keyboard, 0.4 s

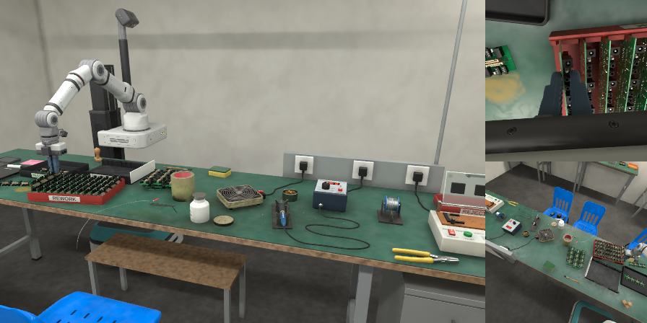R -821 490 1442, 0 100 -1, 99 0 -12, 8. Base. Camera 569, 0 30 95, 100 0 0

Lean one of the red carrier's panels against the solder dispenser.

> d10 r67 w18 k1 e1 x8
